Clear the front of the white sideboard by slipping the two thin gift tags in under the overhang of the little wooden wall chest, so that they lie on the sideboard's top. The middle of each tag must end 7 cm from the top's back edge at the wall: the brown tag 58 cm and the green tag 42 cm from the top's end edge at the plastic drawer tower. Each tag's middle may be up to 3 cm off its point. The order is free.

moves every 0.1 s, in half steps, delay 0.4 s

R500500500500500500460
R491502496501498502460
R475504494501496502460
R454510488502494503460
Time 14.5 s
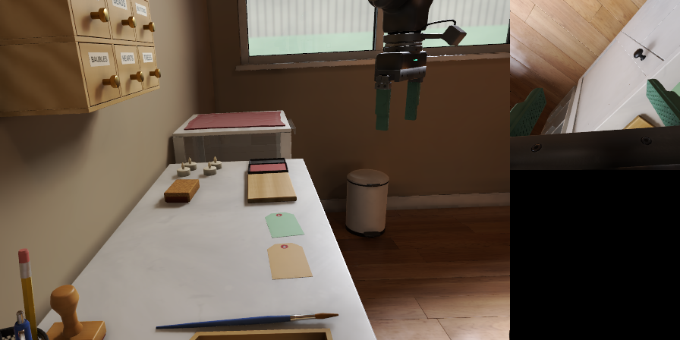C518 R567534420500600500428500430110e597414357

R435516484504490507460
R422522481505488509460
R413528481505484509500
R407534480506482510500
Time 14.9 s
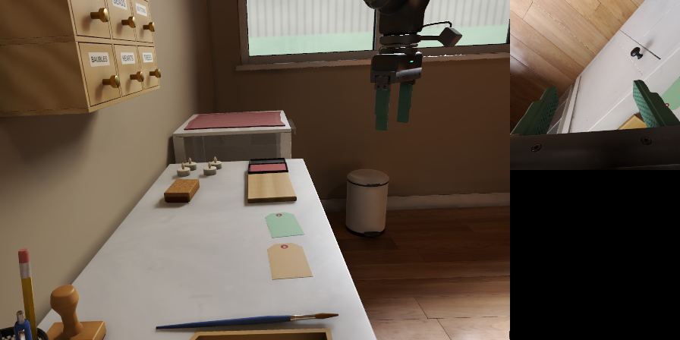C518 R562536418499600501430500428070e595415357

R407536480507482512500
R412540480507482512500
R414548480507482512500
R416554482508480514500
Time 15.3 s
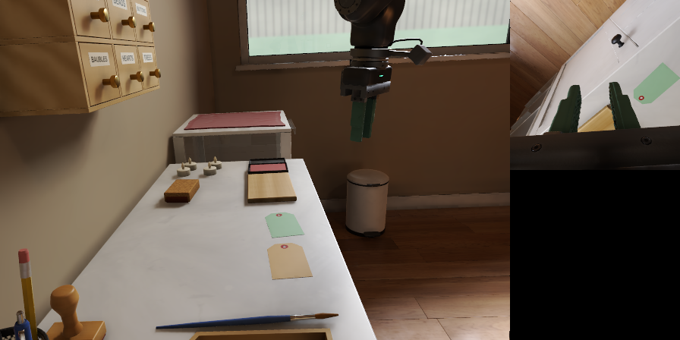C518 R544542414493600504439499421030e586417359

R420560482508478514500
R431562485508478514500
R443562489508480514500
R458554492507484512500
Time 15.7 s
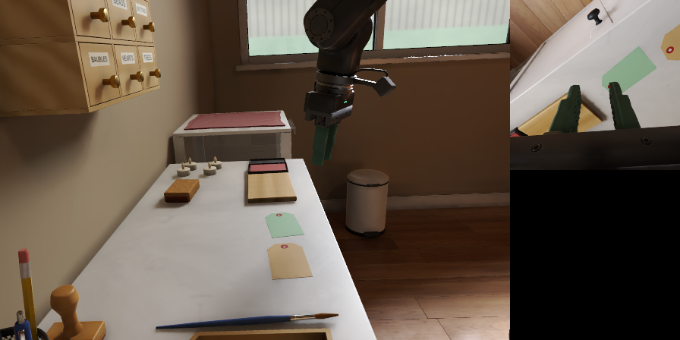C518 R525552410483598508450499413030e574422362

R471542494505488509500
R485524497503492505500
R496510498
R502500499
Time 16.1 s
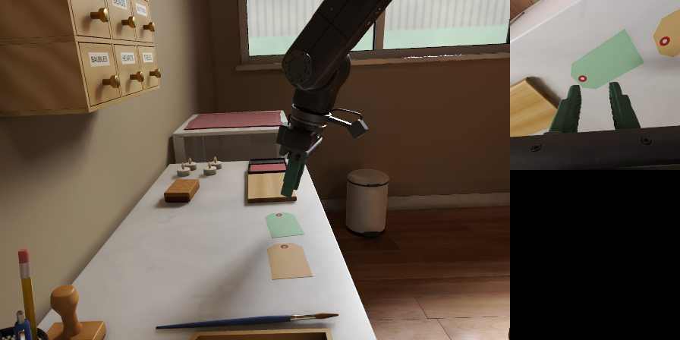C518 R512565408474596510463500407030e560430366

hold
hold
hold
hold
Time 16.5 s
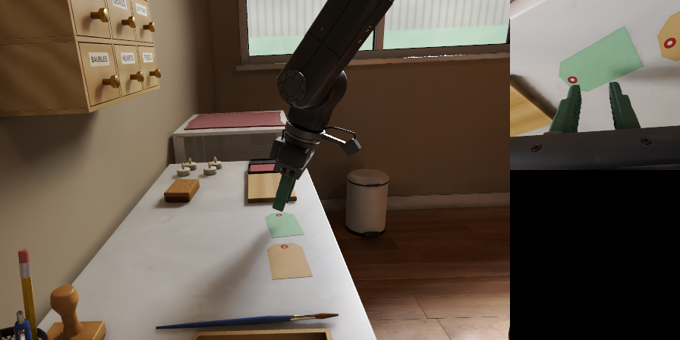C518 R510568407471595510467500406030e557432367

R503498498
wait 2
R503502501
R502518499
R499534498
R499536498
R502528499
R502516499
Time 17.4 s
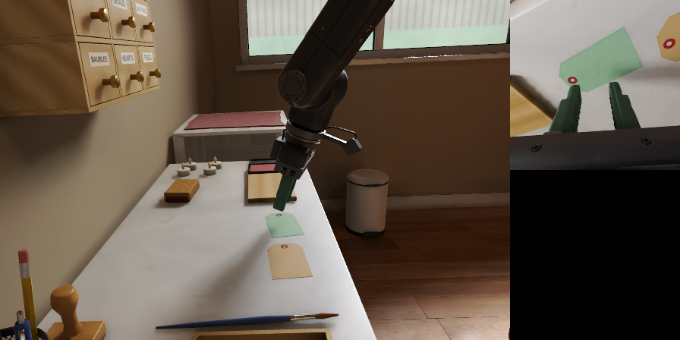C518 R510569407471595510467500406030e556433367

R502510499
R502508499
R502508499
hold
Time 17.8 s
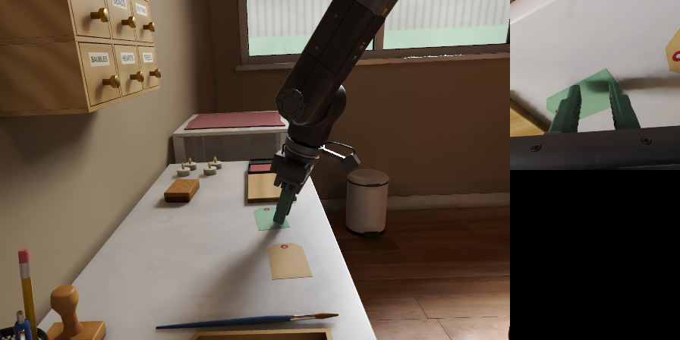C518 R510576407471595510467500406030e552437370

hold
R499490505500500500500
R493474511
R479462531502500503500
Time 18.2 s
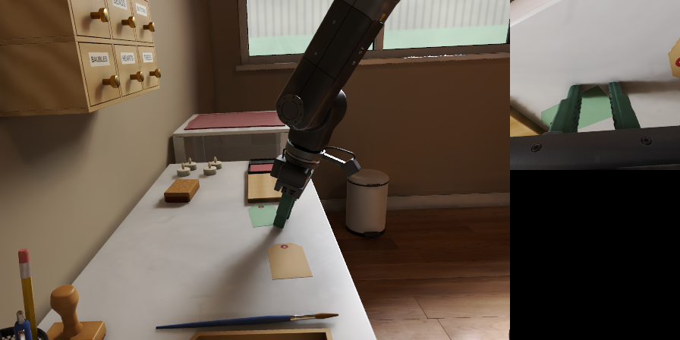C518 R510577407471595510467500406030e551437370

R465464548501500506500
R465478551501500506500
R474490538
R488496519501500502500
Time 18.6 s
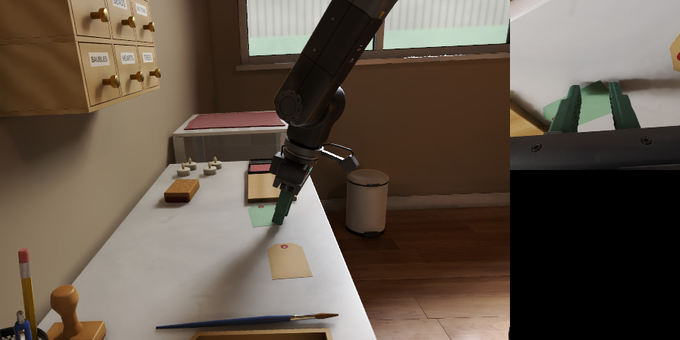C518 R508574409471595510467500406030e554436370

R497496506
hold
hold
R499514498
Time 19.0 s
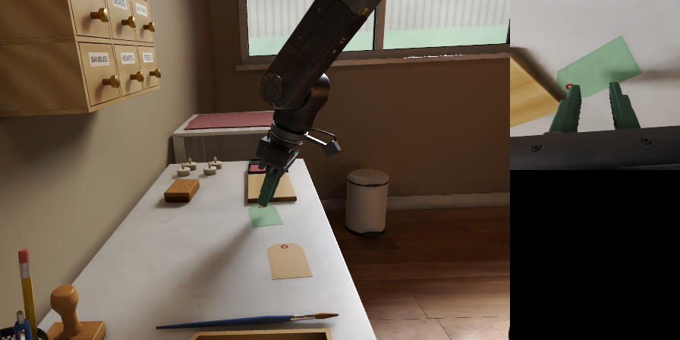C518 R501570418468594511467500406030e554437373

R498528497
R499530498
R502522499
R502514499
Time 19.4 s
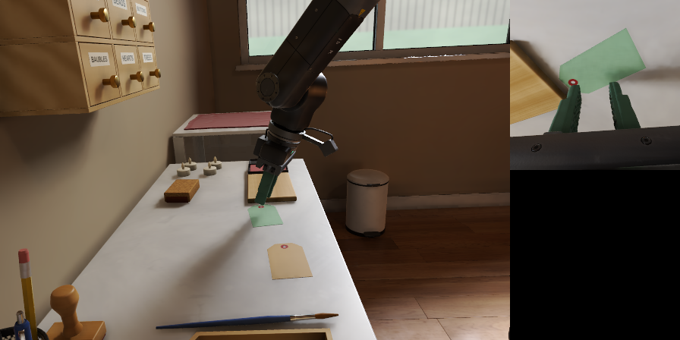C518 R501571419467594511467500406030e553438374

R502510499
R502508499
R502508499
hold
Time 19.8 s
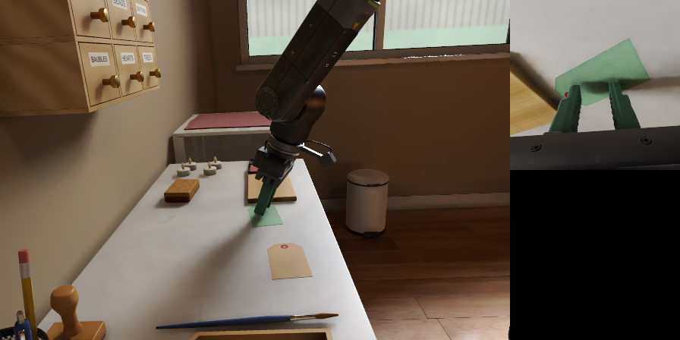C518 R501576418467594511467500406030e550441375

hold
R495508499500500500500
R483506498501500502500
R468506498502500503500
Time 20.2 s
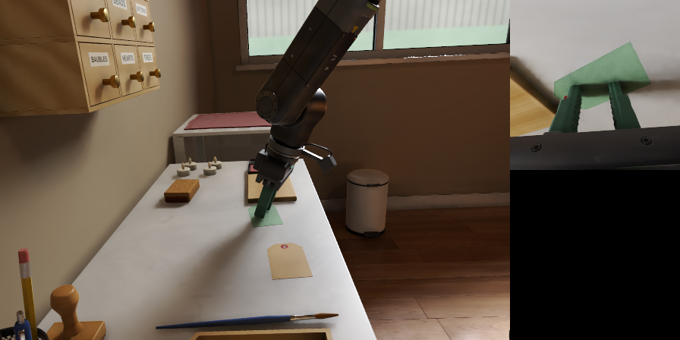C518 R501577418467594512467500406030e549441376

R459506496501500506500
R450506494502500508500
R446506494503500510500
R447506492502500508500
R442506492502500508500
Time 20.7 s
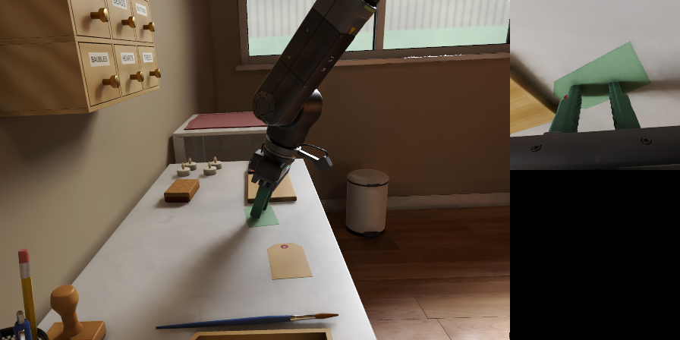C518 R496577418466593512467500406030e547443375

R439506494503500510500
R441506495503500510500
R439506494503500510500
R439506494503500510500
